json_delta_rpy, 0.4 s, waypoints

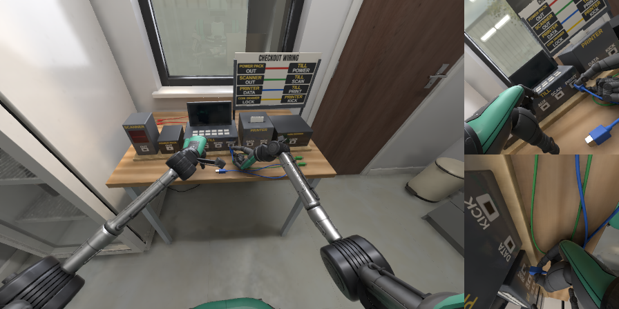R 657 -71 848, 68 73 -3, -9 4 -100, 3, tips 15 33 125, 17 57 126, 6 45 63, -10 43 56, -22 42 51. L 628 51 874, 49 -8 -87, -86 13 -50, 72, tips 15 12 123, 15 -106 124, 6 -44 75, -10 -40 67, -22 -39 60. Base. Head -6 34. Camera 147 -9 1293, 74 -8 -67, -10 -99 1

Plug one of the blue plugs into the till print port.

{"right": {"position": {"x": 6.0, "y": -0.6, "z": 0.1}, "rotation": {"roll": 0.1, "pitch": 0.1, "yaw": 0.0}, "grip": 0.00, "thumb": {"thumb_x": 1.3, "thumb_y": 11.0, "thumb_z": -3.0}, "index": {"index_x": 1.4, "index_y": -11.1, "index_z": -3.9}, "middle": {"middle_x": -0.1, "middle_y": 0.0, "middle_z": -0.1}, "ring": {"ring_x": -0.1, "ring_y": -0.7, "ring_z": 0.6}, "little": {"little_x": 0.4, "little_y": -0.2, "little_z": 0.2}}, "left": {"position": {"x": -0.5, "y": 0.3, "z": 0.1}, "thumb": {"thumb_x": -0.1, "thumb_y": -0.3, "thumb_z": 0.1}, "index": {"index_x": 0.3, "index_y": -0.1, "index_z": 0.4}, "middle": {"middle_x": -0.1, "middle_y": 0.9, "middle_z": 0.4}, "ring": {"ring_x": 0.0, "ring_y": -0.2, "ring_z": -0.1}, "little": {"little_x": 0.2, "little_y": 0.0, "little_z": 0.0}}, "base": {"forward": -0.3, "left": 0.1, "turn_left": 0.0}}
